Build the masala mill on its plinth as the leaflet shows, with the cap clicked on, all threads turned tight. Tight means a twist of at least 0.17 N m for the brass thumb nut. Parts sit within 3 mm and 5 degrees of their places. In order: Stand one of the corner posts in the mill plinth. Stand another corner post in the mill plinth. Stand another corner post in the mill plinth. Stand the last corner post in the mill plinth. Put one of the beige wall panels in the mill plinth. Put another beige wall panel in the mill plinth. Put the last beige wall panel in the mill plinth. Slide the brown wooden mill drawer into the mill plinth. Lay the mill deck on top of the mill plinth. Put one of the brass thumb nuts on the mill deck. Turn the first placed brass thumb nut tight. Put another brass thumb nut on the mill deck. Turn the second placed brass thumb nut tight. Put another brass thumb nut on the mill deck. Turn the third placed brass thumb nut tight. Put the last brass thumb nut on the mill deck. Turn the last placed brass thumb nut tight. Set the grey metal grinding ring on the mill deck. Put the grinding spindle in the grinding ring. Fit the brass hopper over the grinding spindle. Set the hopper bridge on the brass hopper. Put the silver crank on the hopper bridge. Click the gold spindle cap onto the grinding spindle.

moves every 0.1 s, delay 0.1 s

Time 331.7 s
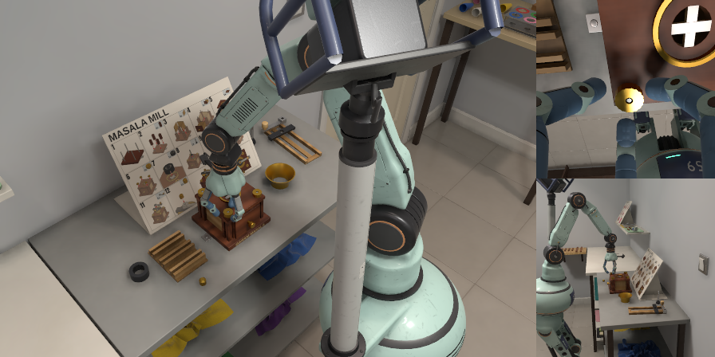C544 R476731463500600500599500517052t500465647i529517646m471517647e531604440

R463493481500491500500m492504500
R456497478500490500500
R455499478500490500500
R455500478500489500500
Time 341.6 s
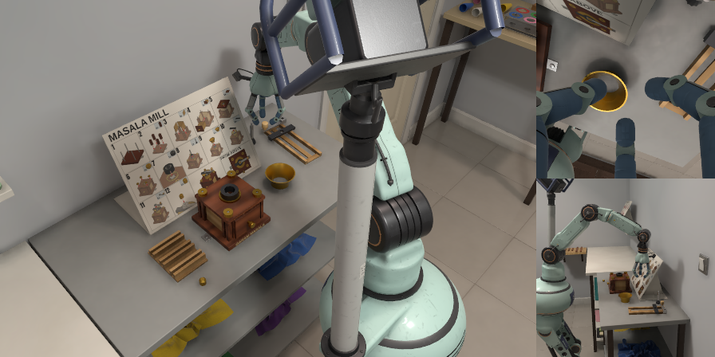C544 R501718550496599488580511559037t500473646i524513647m477513646e536629485

R492503547
R487506540500502500500
R484512532500502500500
R483528524501504500500
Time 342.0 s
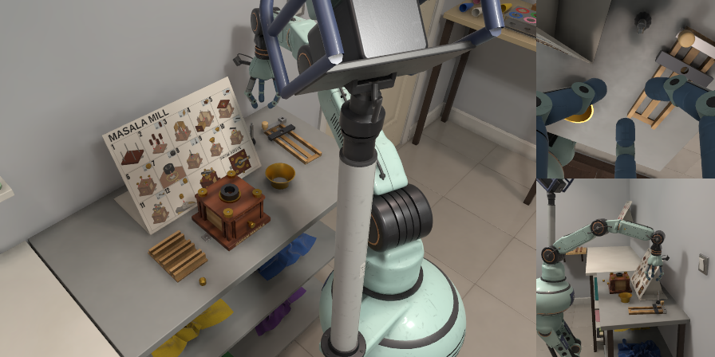C544 R497720570496599486582511556037t500473646i524513647m477513646e533655500

R484540514501505500500
R487539503501499501500
R491530497501494501500
R495514497501495500500
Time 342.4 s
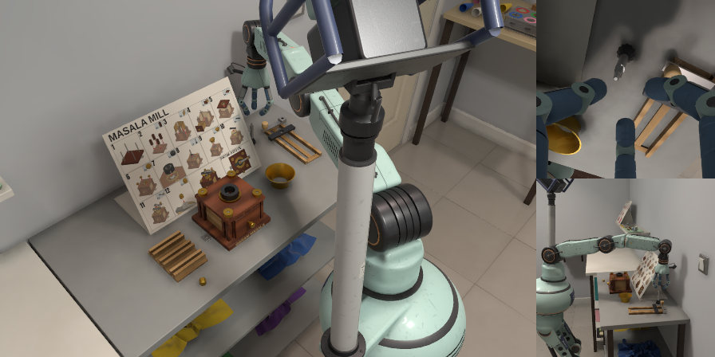C544 R492736574495599487582511556037t500473646i524513647m477513646e529669503

R498505499500498500500
hold
hold
R499505498500494501500i499500500
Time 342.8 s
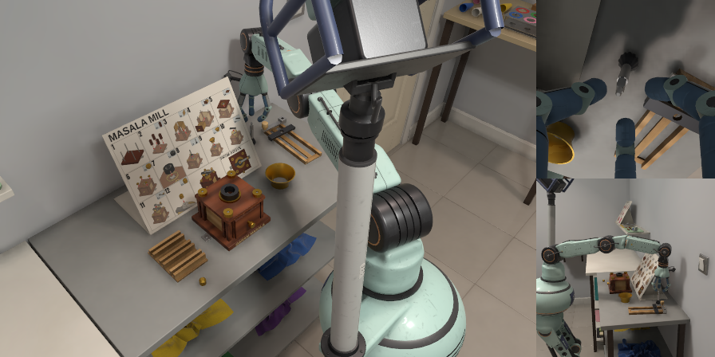C544 R491738574496599487581511558037t500473646i524513647m477513646e529669503

R499512497501489502500t500504499i495497498m504498499
R499518497501491501500t500503500i496498500m503499500
R499520496t500502499i497498499m503499499
R498522497500499500500t500501501i499500501m501500501
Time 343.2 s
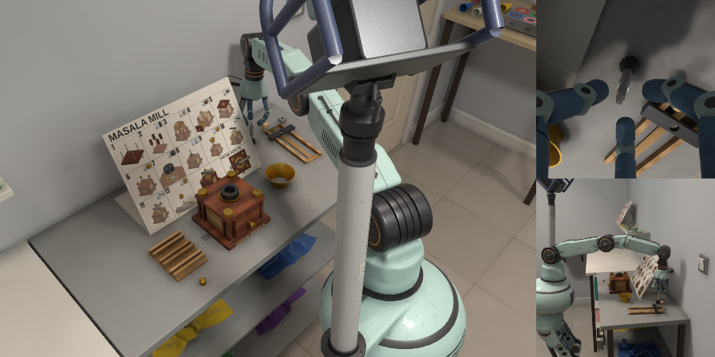C544 R491744572496599487573512567031t500476646i520512646m480512646e529668502

R499519498t500502499i497499499m502498499
R500512498t500501501i500500501m500500501
Rt500502499i497498499m503498499
R500500500t500499501i501500501m499501501
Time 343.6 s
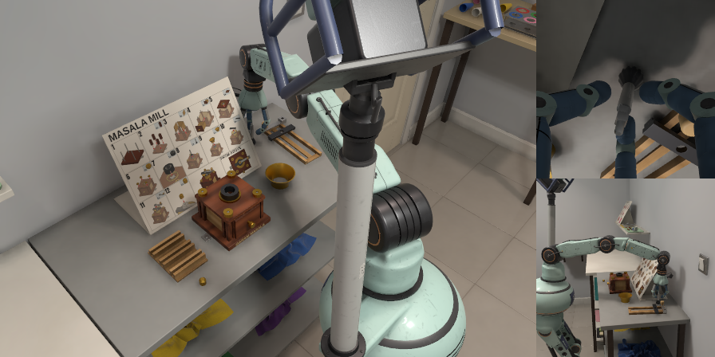C544 R490750571496599487573512567028t500478646i519511646m481511646e528669502

Rt500504501i497498501m503498501
Rt500503501i497498501
R500501500t500505500i496498500m504498500
Rt500506500i495497500m505497500
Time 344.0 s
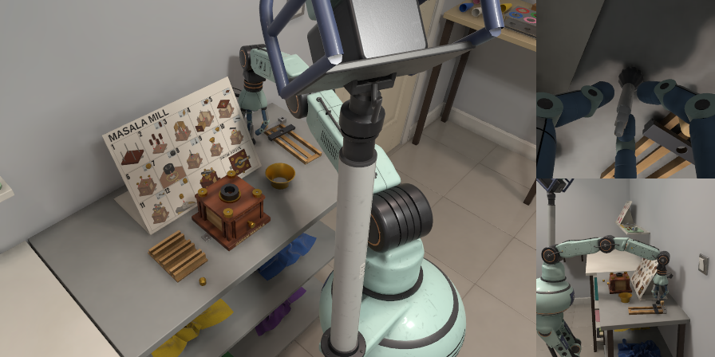C544 R490750571496599487573512567021t500481647i516509647m483510647e528669502

Ri495497500m505497500
Rt500505500i495497500m505497500
Rt500506500i495497500m505497500
Rt500506500i495497500m505497500
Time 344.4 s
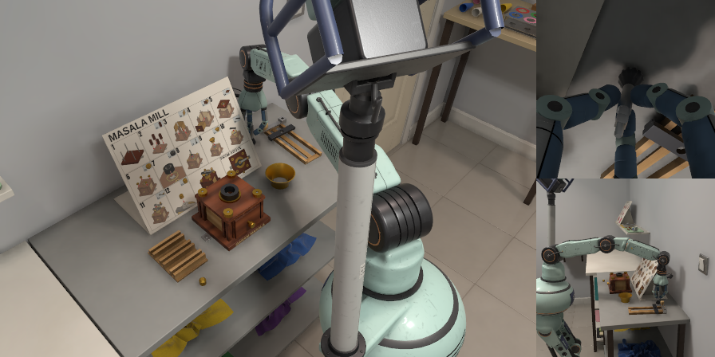C544 R490751571496599487573512567010t500487647i511506647m488507647e528669502

Rt500502499i497498498m503498498
Rt500505496i493496495m507496495
Rt500508494i489494492m511494492
Rt500509495i488494493m512493493
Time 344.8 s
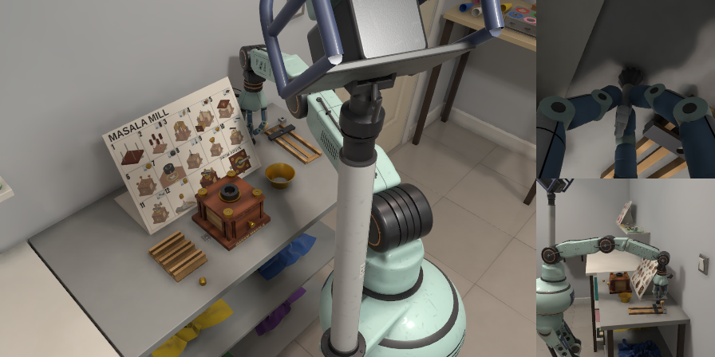C544 R490751571496599487573512567007t500488646i510506647m489506646e528669502

hold
hold
R500485501
R501470503
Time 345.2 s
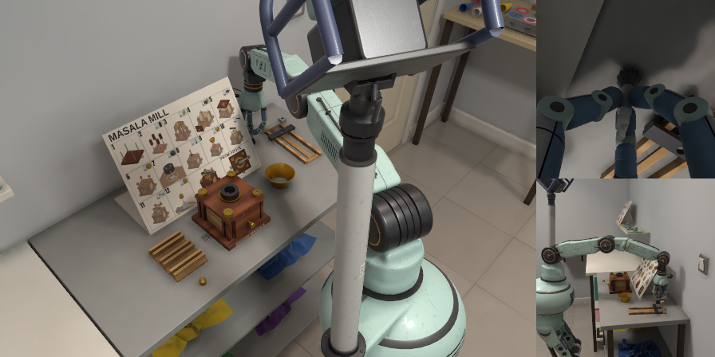C544 R490749571496599487573512567007t500489646i510505646m490506646e528669502

R502458505
R502454505
R502458504
R502466502
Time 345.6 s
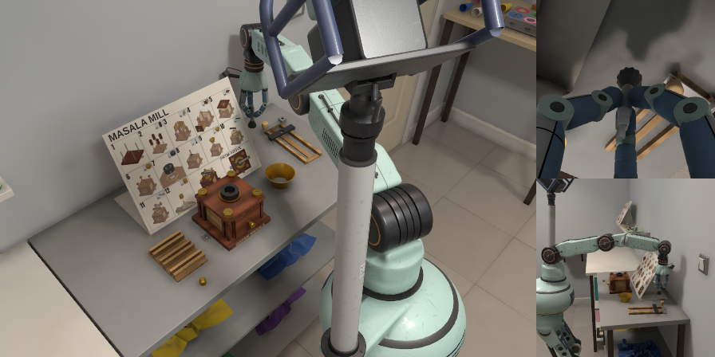C544 R491730574496599487573512567007t500489646i510505646m490506646e529667502

R502471501
R502474499
R503481494
R504485490499501500500
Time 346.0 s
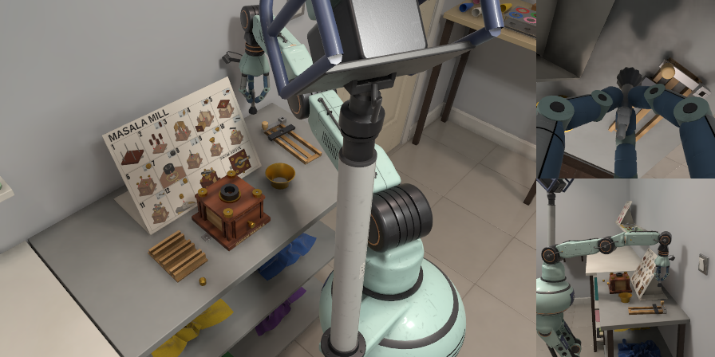C544 R492719573496599487573512567007t500489646i510505646m490506646e530665502

R505486488
R505487489500501500500
R504487489
R504489481500502500500
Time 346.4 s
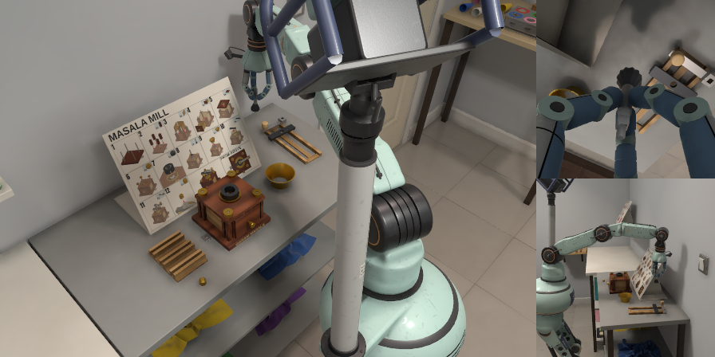C544 R494713568495599487574512566007t500489646i510505646m490506646e532649497

R505494467500503500500
R505496454500503500500
R500498448500503500500
R495500446500503500500
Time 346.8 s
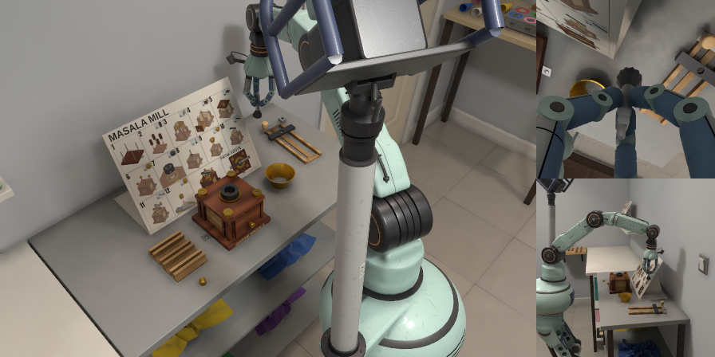C544 R495712553495599487577512563007t500489646i510505646m490506646e534632487

R492501447499504500500
R490500448499504500500
R488500448499503500500
R487499448499503500500
